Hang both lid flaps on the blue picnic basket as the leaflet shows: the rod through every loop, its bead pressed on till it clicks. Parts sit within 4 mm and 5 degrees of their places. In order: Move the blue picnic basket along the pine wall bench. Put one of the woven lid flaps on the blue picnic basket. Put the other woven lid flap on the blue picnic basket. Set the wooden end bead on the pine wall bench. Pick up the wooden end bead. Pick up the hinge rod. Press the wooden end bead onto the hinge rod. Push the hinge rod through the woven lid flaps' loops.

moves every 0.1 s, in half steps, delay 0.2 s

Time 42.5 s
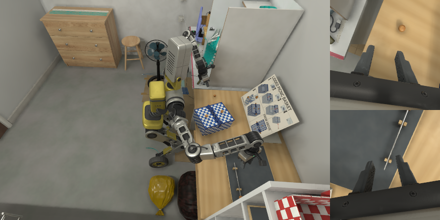C552 R612731326511597479410501456040e540704337 L590740501542591504509500400040e547673566

R481546398496540501500 L536532478500532490500
R487544425496526501500 L531532483498522492500
R493538450496516501500 L524528488497514495500
R496522474 L513516495
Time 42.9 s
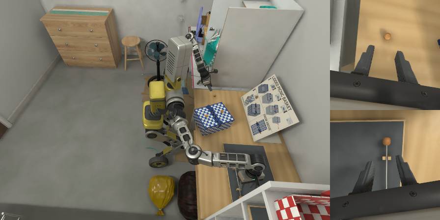C552 R608741302503597476401500487040e540708336 L598747495550586491481500402040e552679567

hold
R500500498 L500500500500500500500
hold
R502504500 L502504500
R503522495502500500500 L512520497500502500500
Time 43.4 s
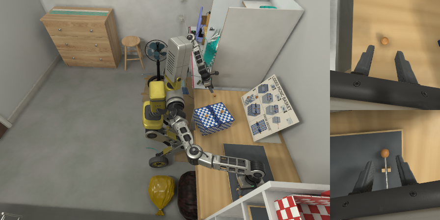C552 R608745298502597474400500491040e541709336 L601750494551585488477500403040e554682567

R503544493504502499500 L521538495
R502558489504502501500 L529550493500502498500
R501560487 L533554491e538528485
R501552487502498500500 L527546492e534528486
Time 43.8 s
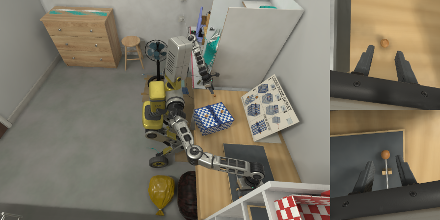C552 R608751296502597476400500492040e541710336 L604755494550585487476500403040e559684565

R500538492 L520534496
R499520496e500512498 L510518498
R502508498e502512500 L506506499500500500500
L502500500
